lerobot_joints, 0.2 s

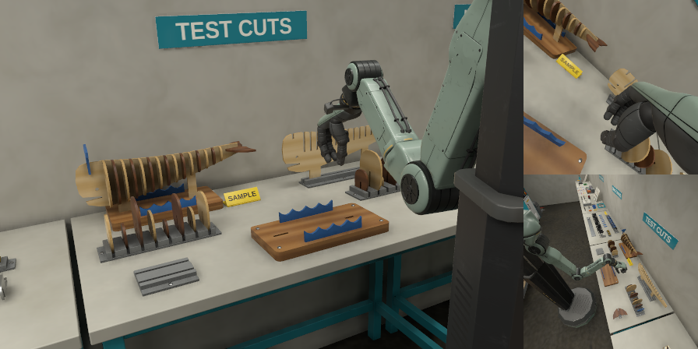R joints -15 17 110 2 -90 -12, 630 165 955, 5 -10 -99, 90 43 1, 22, tips 19 36 149, 30 77 150, 8 76 150, -14 49 79. Torso joints 669. Base. Camera -574 341 1307, 95 2 -31, 1 -100 -5
{"j1.pos": -15.0, "j2.pos": 17.3, "j3.pos": 110.5, "j4.pos": 1.6, "j5.pos": -89.9, "j6.pos": -12.3, "grip.pos": 19, "thumb_x.pos": 19.2, "thumb_y.pos": 35.6, "thumb_z.pos": 148.7, "index_x.pos": 30.5, "index_y.pos": 77.1, "index_z.pos": 150.0, "middle_x.pos": 8.0, "middle_y.pos": 76.5, "middle_z.pos": 149.9, "ring_x.pos": -13.5, "ring_y.pos": 48.6, "ring_z.pos": 79.4, "t1.pos": 668.9, "forward.pos": 0.0, "left.pos": 0.0, "turn_left.pos": 0.0}

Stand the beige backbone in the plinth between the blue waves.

{"j1.pos": -13.5, "j2.pos": 23.3, "j3.pos": 103.2, "j4.pos": 1.0, "j5.pos": -88.0, "j6.pos": -14.7, "grip.pos": 19, "thumb_x.pos": 19.2, "thumb_y.pos": 35.2, "thumb_z.pos": 149.3, "index_x.pos": 30.4, "index_y.pos": 77.0, "index_z.pos": 150.1, "middle_x.pos": 8.0, "middle_y.pos": 76.4, "middle_z.pos": 150.0, "ring_x.pos": -13.5, "ring_y.pos": 48.5, "ring_z.pos": 79.5, "t1.pos": 668.9, "forward.pos": 0.0, "left.pos": 0.0, "turn_left.pos": 0.0}
